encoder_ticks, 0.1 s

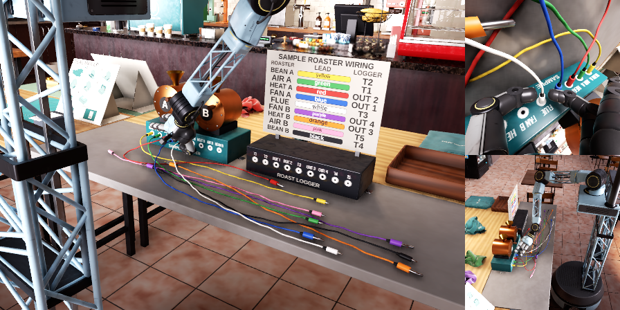R joints 23 98 33 104 -21 -32 -99, 618 269 47, 41 56 -72, -10 81 58, 18, tips 0 -21 157, 30 122 160, 0 20 160, -30 122 159. Torso joints 820. Base. Camera -429 -820 586, 73 58 -36, 63 -78 3
2306,3165,2428,3233,1807,1688,925,18,0,-21,157,30,122,160,0,20,160,-30,122,159,820,0,0,2048

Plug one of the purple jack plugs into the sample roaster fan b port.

2318,3150,2420,3266,1805,1674,923,19,0,-21,158,30,124,157,0,20,160,-30,125,157,820,0,0,2048
